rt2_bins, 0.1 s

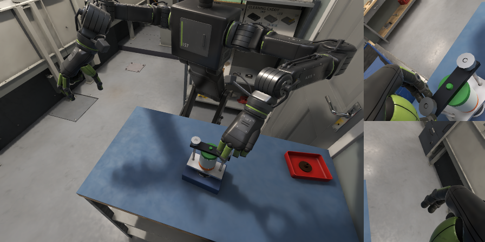R 619 -104 269, -1 0 -100, 92 -40 -1, 75, tips 15 2 125, 24 92 126, 6 91 126, -10 40 66, -22 39 59. L 512 378 199, 0 1 -100, -99 13 0, 24, tips 15 -28 124, 24 -66 125, 6 -67 125, -10 -41 57, -21 -41 52. Base. Camera 828 417 639, -57 -37 -74, -56 83 2

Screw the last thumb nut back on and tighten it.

0 128 128 128 128 128 128 56 128 128 128 128 128 128 128 128 128 128 128 128 128 128 128 128 128 128 128 128 98 233 128 122 126 128 130 127 128 131 126 128 128 128 128 128 128 128 128 128
